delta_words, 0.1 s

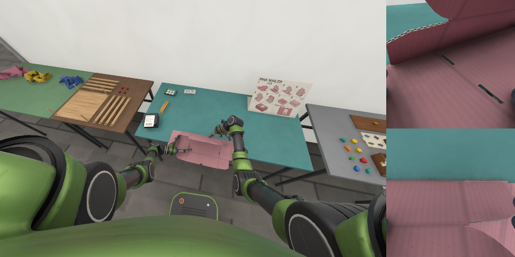R 203 859 462, 10 99 8, 99 -9 -12, 126, tips 0 -76 145, 12 74 147, -12 74 147. L -71 931 449, 73 31 61, 62 7 -78, 126, tips 0 75 145, 12 -74 147, -12 -74 147. Base. Camera 1748, 0 85 53, 100 0 0

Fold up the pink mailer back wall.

R left 2 down 17 near 6 tipaway 2 ccw 1t500501500i500500500m500500500 L down 8 tipnear 1 ccw 1 tipleft 1 close 9t500489504m500506502 B500500500
